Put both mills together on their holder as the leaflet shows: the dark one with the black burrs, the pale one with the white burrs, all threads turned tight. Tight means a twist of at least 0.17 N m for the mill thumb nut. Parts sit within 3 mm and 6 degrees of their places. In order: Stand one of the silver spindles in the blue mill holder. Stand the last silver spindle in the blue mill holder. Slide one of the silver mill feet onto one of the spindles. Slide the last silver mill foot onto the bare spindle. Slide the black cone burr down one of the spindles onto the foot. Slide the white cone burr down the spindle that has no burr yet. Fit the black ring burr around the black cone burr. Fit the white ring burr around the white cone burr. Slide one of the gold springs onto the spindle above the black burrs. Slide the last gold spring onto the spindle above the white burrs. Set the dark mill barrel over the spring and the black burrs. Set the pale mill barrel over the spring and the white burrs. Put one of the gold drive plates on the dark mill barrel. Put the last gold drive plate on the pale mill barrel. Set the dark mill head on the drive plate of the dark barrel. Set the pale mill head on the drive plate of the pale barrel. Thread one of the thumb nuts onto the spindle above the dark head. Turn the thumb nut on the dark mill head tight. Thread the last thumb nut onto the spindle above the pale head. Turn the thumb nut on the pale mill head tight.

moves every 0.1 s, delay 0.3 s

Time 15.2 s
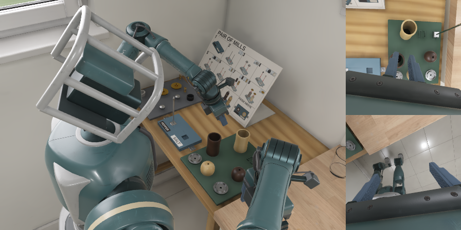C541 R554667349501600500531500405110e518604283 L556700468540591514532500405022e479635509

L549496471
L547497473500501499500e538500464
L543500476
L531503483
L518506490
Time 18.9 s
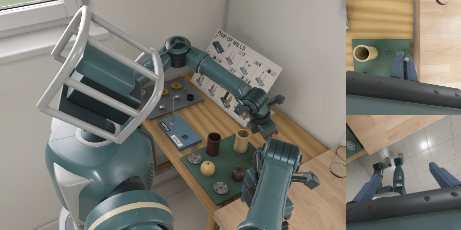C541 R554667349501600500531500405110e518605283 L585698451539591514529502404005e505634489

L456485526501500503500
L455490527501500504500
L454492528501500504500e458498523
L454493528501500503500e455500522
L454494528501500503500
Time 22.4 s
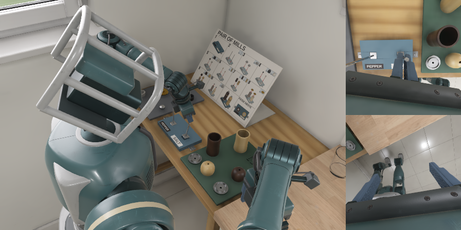C541 R554667349501600500531500405110e518605283 L521716489530594516529507404005e442649518

L494502501499500494500
L496501500
hold
hold
L500500500499500500540
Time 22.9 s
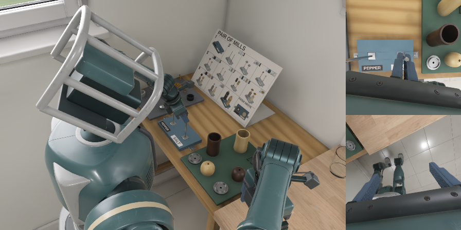C541 R553667349501600500531500405110e518605283 L518718490541590513529501404005e430654517

L500500500499500500540
L500500500500500500540
L500500500500500501540
L500500500500500501540
L500500501500500500538
hold
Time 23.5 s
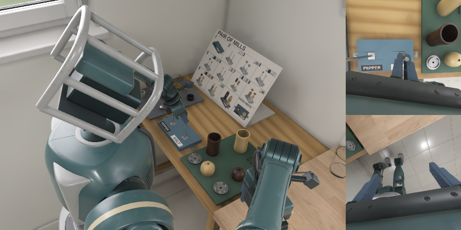C541 R553667349501600500531500405110e518605283 L518718490541590513529501404012e430654516

hold
hold
hold
L500499500
L500493500
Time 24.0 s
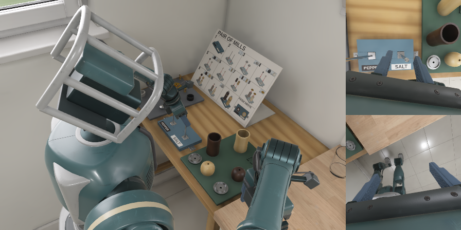C541 R553667349501600500531500405110e518605283 L518718490541591513529501404054e430654516

L500484499
L502470496
L504460492
L508461484500501500500
L513470475
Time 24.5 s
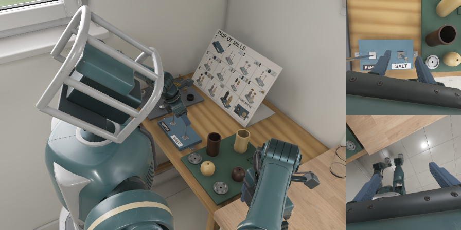C541 R553667349501600500531500405110e518605283 L518713490540591513529501404054e429654516

L518487466501501500500e544475504
L521502459500502500500e554473500
L522515456
L522522455500501500500
L522526456500502500500
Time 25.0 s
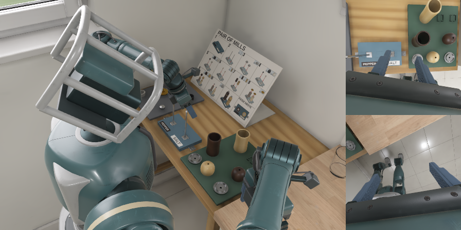C541 R553667349501600500531500405110e518604283 L525699478541590513528501404054e447644518

L523527456e564498482
L522528457499502500500e561502476
L521528457e558508472
L521528457499502500500e553514469
L521529458e548516467
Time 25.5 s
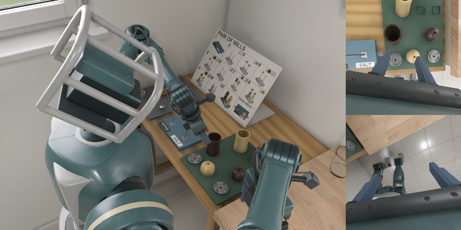C541 R553667349501600500531500405110e518605283 L536711454541590512525501403054e482640509

L520529461
L518528466500501499500
L512522476500502499500
L506516487
L503508495
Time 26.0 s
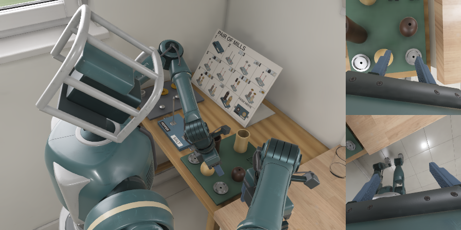C541 R554667349501600500531500405110e518604283 L547727432541591510523500403054e506649491

hold
hold
hold
hold
L500507501
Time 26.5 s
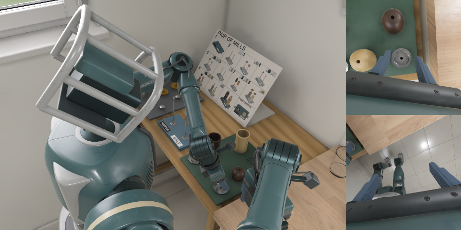C541 R553667349501600500531500405110e518604283 L550733426542590509521500402054e509653488

L499514501500500501500
L499517500
L500515500
L500509500
L500503500
hold
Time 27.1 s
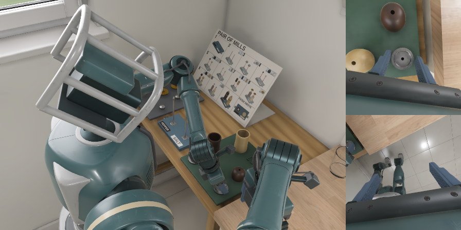C541 R554667349501600500531500405110e518604283 L549739427541591509521500402054e510657487

hold
L500500500499500500460
L500500500499500500460
L500500500500500500460
L500500500500500500460
L500499500500500500490e502496497
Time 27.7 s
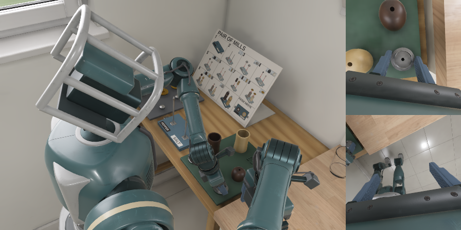C541 R553667349501600500531500405110e518604283 L549740427541591508521499402042e509658488

L500492500500500500490
L500483501500500500490
L498469504500499500500
L496457508
L493451515501498500500e483468516
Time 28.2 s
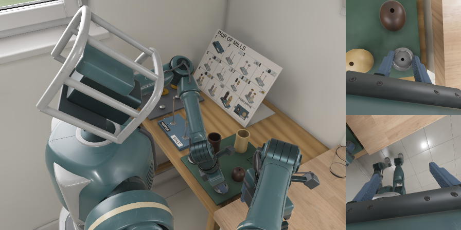C541 R554667349501600500531500405110e518605283 L549736427541591509521500402041e509655488

L489452522501496500500e477467519
L484457531500495500500e468474524
L481464538500494500500e459480530
L478472543500494500500e453487530
L477478546500493501500e449494529
